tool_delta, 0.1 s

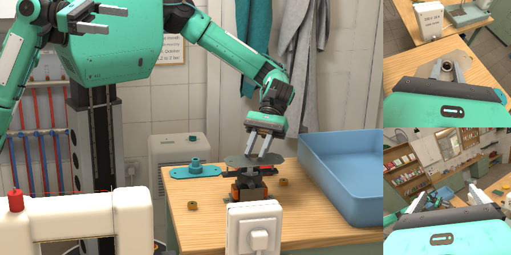R -186 229 1273, 96 7 -26, -27 17 -95, 110. L 169 590 1297, -38 59 -71, -88 0 47, 29. Base. Camera 733, 0 37 93, 100 0 0

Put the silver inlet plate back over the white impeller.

R500500500500500500500 L486513501499500501490 B500500500
